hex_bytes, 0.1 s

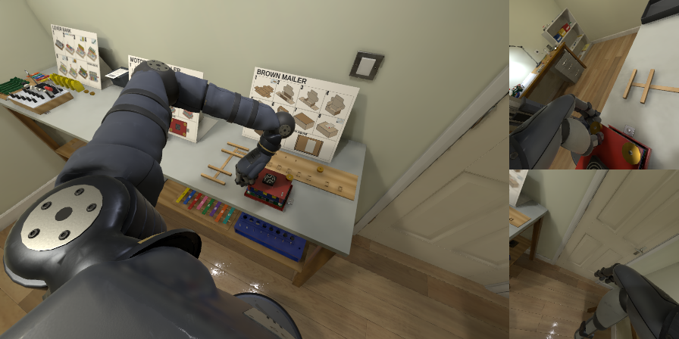R 545 289 -116, 0 100 0, 62 0 78, 96, tips 15 -12 123, 21 106 124, 4 106 125, -13 107 122, -28 104 102. L -18 529 393, 3 100 1, 87 -3 49, 16, tips 16 -31 124, 24 -61 125, 7 -63 125, -11 -43 56, -22 -42 51. Base. Head 38 50. Camera 620, 0 77 64, 100 0 0

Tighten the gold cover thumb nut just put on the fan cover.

8008008008008008000008008008008008008008008008008008008008008008007F67FD7FF8167EF846FEB800800800800800800800800800800800800800800800800800800800800
